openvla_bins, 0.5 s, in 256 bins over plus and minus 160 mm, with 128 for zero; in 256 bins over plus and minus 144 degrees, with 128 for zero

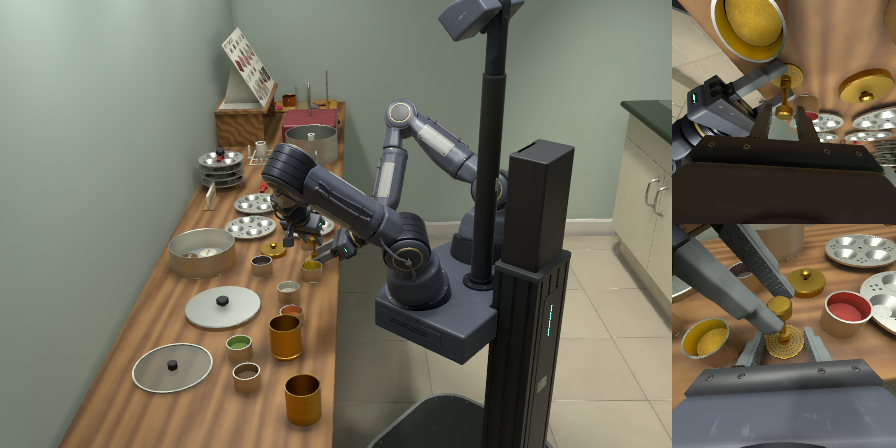R -57 94 1960, -84 44 31, 10 -43 89, 56. L -66 45 1932, 27 49 83, -91 -15 38, 33. Base. Camera 949, -3 -90 -43

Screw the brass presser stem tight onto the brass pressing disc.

128 128 128 128 128 128 104 128 122 125 125 124 123 92 128 128 128
